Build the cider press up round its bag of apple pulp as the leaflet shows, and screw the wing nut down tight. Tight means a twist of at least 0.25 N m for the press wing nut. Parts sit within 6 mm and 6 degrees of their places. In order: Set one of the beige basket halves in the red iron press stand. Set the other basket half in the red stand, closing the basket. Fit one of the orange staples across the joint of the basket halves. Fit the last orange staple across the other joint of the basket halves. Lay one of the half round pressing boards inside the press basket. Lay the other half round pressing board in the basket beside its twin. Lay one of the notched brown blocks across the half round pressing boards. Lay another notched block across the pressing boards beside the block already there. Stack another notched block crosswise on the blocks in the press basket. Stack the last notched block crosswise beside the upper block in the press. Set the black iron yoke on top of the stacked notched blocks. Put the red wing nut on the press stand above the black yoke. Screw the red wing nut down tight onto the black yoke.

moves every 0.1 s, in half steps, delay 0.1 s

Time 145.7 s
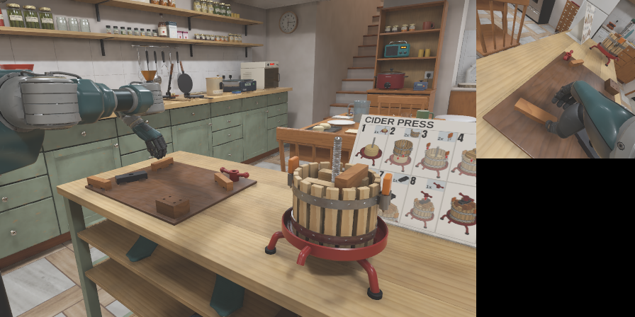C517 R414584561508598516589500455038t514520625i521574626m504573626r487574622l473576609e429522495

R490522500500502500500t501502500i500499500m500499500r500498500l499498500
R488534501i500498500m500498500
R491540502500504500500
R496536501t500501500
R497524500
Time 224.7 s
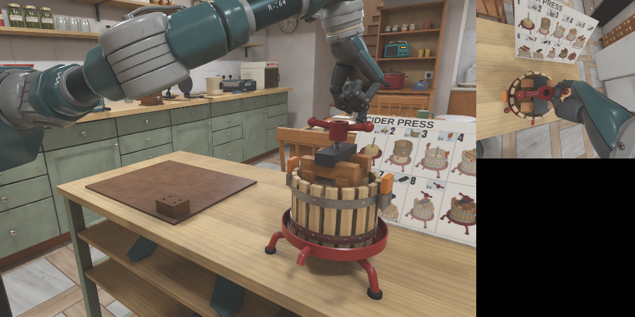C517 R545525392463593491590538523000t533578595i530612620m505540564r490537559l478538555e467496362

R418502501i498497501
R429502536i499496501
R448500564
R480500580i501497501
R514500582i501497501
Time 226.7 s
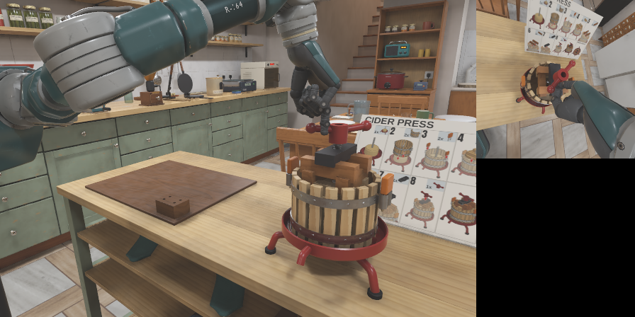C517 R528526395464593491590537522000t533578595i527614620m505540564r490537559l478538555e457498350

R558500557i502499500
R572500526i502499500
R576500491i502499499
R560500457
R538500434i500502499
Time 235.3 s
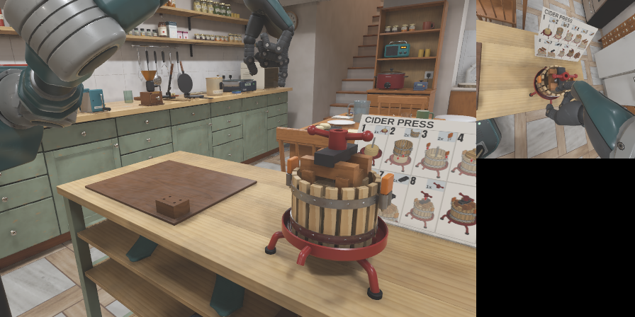C517 R509503400464593491590537522029t527536625i524609623m505551607r490537592l478532574e451488349

Rt493477495i499498501r500537505l495555507
Rt497490497m500510499r500515498l497528493
Rr500510498l500508496
Rl500505497
Rt500499500l500501500
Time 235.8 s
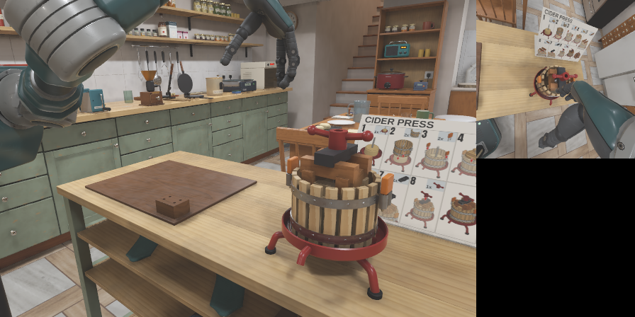C517 R509503400464593491590537522096t515489623i521606624m504606625r487603622l472602603e451488349

hold
Rl500501500
hold
hold
hold
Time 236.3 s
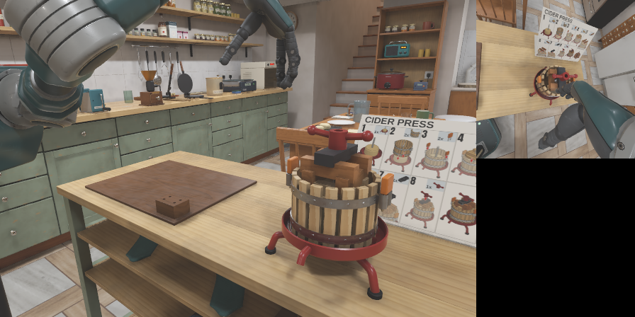C517 R509503400464593491590537522096t515488623i521606624m504606625r488607621l472604603e451488349

hold
hold
hold
hold
hold
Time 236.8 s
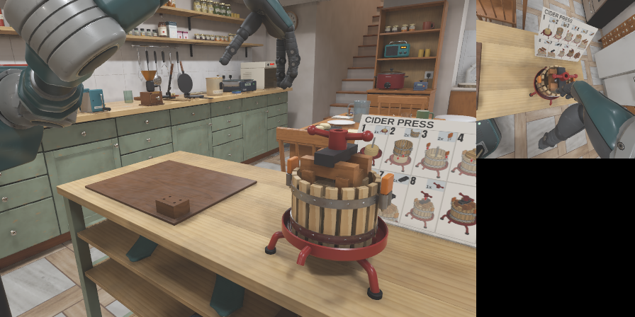C517 R509503400464593491590537522096t515488623i521606624m504606625r488607621l472604603e451488349

done
